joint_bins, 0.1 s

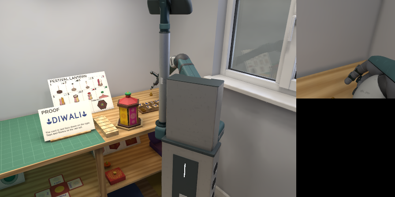R joints -48 55 68 7 47, 568 609 101, -8 56 -82, 98 21 5, 47, tips 15 4 125, 16 89 125, 6 44 74. Torso joints 568. Base. Camera -1044 -347 729, 79 49 -37, 53 -85 -1

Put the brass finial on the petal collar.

129 132 126 126 130 125 128 128 128 128 128 128 128 128 128 128 128 128 128
